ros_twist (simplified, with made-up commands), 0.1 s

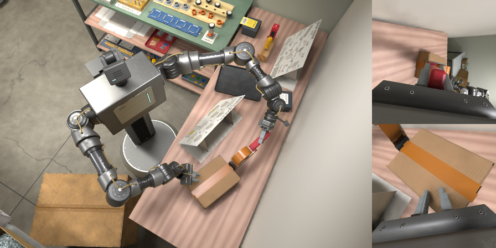R 557 67 900, 40 48 -78, 77 -64 0, 25. L 631 436 1053, 42 -70 -58, 0 -64 77, 22. Base. Camera 753 -124 2342, -32 22 -92, 60 80 -2

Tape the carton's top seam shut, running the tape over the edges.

right_twist: {linear: {x: 0.000, y: 0.000, z: 0.000}, angular: {x: 0.00, y: 0.00, z: 0.00}}
right_gripper: {position: 0.025}
left_twist: {linear: {x: 0.000, y: 0.015, z: -0.050}, angular: {x: -0.24, y: 0.01, z: -0.06}}
left_gripper: {position: 0.001}
cmd_vel: {linear: {x: 0.000, y: 0.000}, angular: {z: 0.00}}
